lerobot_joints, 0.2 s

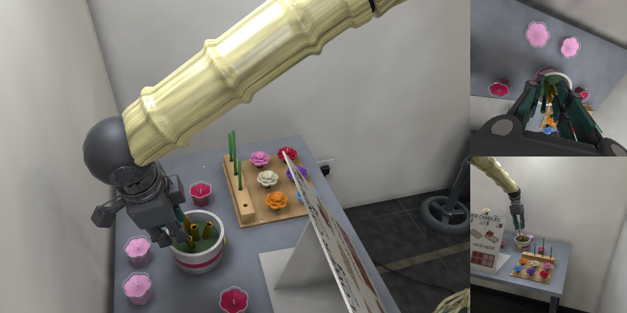R joints 136 -11 -1 78 -5 -67 6, 845 -157 141, -13 -24 -96, 7 -97 23, 26. Torso joints 460. Camera 777 293 671, -8 -75 -65, -99 15 -4
{"j1.pos": 136.0, "j2.pos": -11.0, "j3.pos": -0.6, "j4.pos": 78.2, "j5.pos": -4.9, "j6.pos": -66.8, "j7.pos": 5.6, "grip.pos": 23, "t1.pos": 459.8}

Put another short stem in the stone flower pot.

{"j1.pos": 136.9, "j2.pos": -11.2, "j3.pos": -0.4, "j4.pos": 76.8, "j5.pos": -4.7, "j6.pos": -69.0, "j7.pos": 5.5, "grip.pos": 23, "t1.pos": 459.8}
